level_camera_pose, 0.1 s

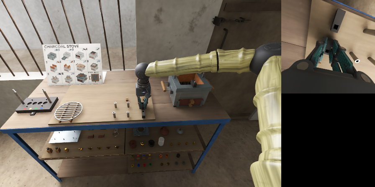R 12 580 600, -1 100 0, -100 -1 -7, 18. Base. Head -9 39. Camera 618, 0 64 77, 100 0 0
R503645400499600500400499493018 B500500500 E500500

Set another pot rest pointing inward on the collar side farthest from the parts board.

R504639400499600500400499493000 E501500
